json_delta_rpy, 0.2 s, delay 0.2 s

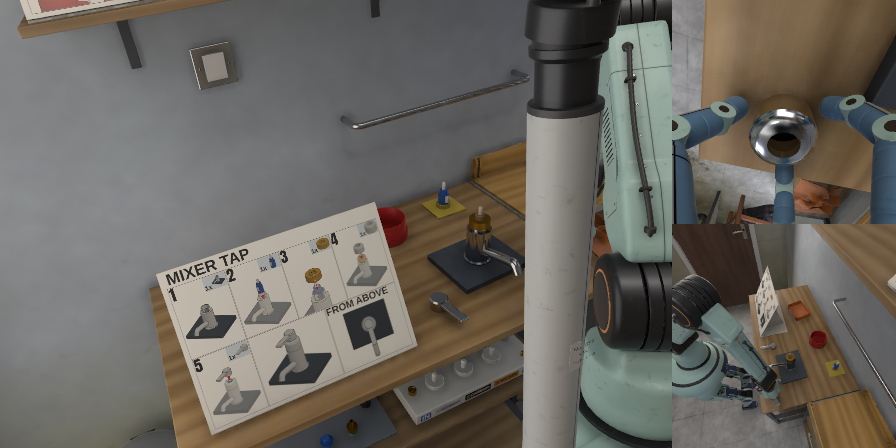R 318 -252 21, 1 0 -100, 97 -24 1, 67, tips 0 -41 146, 36 21 146, -36 21 146. Base. Camera -293 495 777, 78 -28 -56, -41 -91 -11

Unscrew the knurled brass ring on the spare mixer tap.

{"arm": {"position": {"x": 2.0, "y": 1.3, "z": 36.2}, "rotation": {"roll": 0.0, "pitch": 0.0, "yaw": -9.8}, "grip": 0.40, "thumb": {"thumb_x": 0.0, "thumb_y": 5.6, "thumb_z": 0.0}, "index": {"index_x": -7.6, "index_y": -4.7, "index_z": -1.1}, "middle": {"middle_x": 6.6, "middle_y": -4.3, "middle_z": -1.0}}}
